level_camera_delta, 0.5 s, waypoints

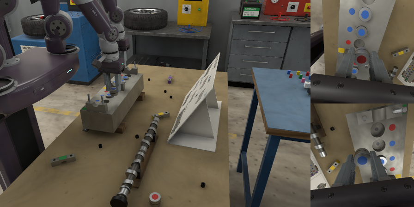R -172 435 903, 1 100 0, -97 1 25, 33. L -167 402 1083, 1 100 0, 97 0 -23, 33. Base. Camera 627, 0 49 87, 100 0 0

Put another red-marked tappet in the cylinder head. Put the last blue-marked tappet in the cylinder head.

R457530516500500501490 L489566495500501501467 B500500500
